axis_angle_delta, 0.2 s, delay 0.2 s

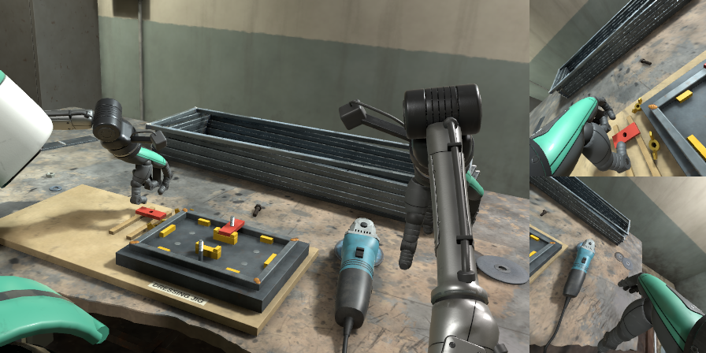R 609 -346 204, 0 1 -100, 100 5 0, 96, tips 15 -12 123, 21 106 124, 4 106 125, -13 107 122, -28 104 102. L 672 242 62, 0 -1 -100, -98 -18 0, 27, tips 16 -17 107, 17 -76 107, 6 -43 75, -10 -40 66, -21 -39 59. Base. Camera 6 -509 500, 77 53 -35, 59 -80 7

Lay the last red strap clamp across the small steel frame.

right position: 0.0 0.0 0.0; thumb: 0.0 0.0 0.0
left position: -0.1 0.6 -1.0; rotation: 0.45 0.11 0.89 1.2; gripper: 2.8; thumb: 0.0 0.0 0.0; index: 0.0 0.0 0.0; middle: 0.0 0.0 0.0; ring: 0.0 0.0 -0.1; little: 0.0 0.0 0.0
base: 0.0 0.0 0.0
